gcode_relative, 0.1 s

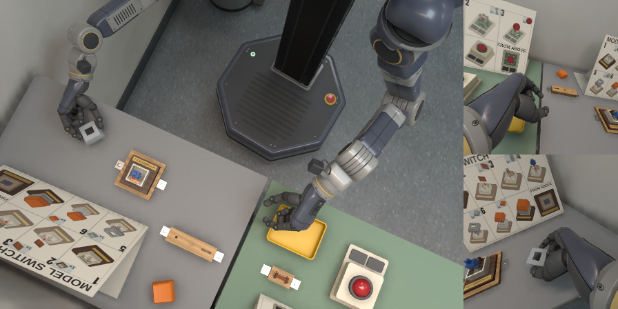R 558 -334 36, 38 67 -64, 87 -49 0, 29, tips 15 15 124, 15 75 125, 6 44 74, -10 40 66, -22 39 59. L 501 171 127, 35 -68 -64, -89 -46 0, 11, tips 15 -28 124, 15 -65 125, 7 -43 74, -10 -40 66, -21 -39 60. Base. Camera 594 125 1171, -15 -9 -98, -53 85 0

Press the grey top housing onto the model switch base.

T1 G91 G1 X1.7 Y12.3 Z8.9 A0.0 B0.0 C-3.9 S11.8
T1 M100 (thumb) 0.5 3.7 -1.2
T1 M100 (index) 0.5 -3.2 -1.5
T2 G91 G1 X0.0 Y0.0 Z0.0 A0.0 B0.0 C0.0 S10.7
